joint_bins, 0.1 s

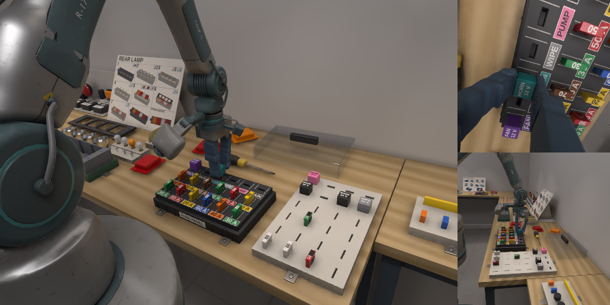R joints 10 41 115 1 26 -79, 501 -80 47, -4 2 -100, -93 38 4, 25. Torso joints 287. Base. Camera -175 -318 504, 84 24 -49, 23 -97 -9

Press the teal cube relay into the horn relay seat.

128 130 127 128 126 128 0 128 128 128 128
